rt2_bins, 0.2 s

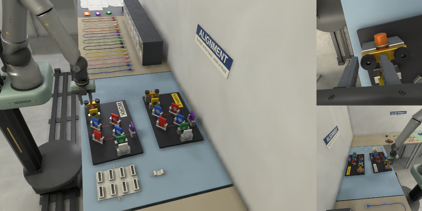R 321 -175 86, 0 0 -100, 100 -8 0, 36. Base. Camera 394 -1095 869, 24 70 -67, 96 -27 7

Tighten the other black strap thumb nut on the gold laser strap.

0 128 128 128 128 128 204 172 128 128 128
